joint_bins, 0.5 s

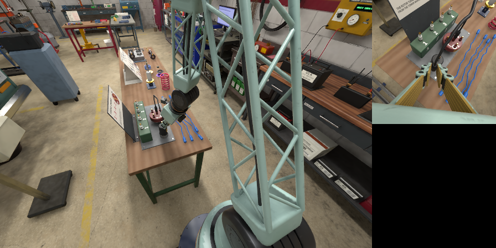R joints -2 29 143 -30 -23 1, 645 85 979, 46 21 -86, 51 -86 6, 18. Torso joints 155. Camera 54 181 1585, 65 -25 -72, -36 -93 0

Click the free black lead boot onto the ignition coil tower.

138 133 112 77 119 165 0 128
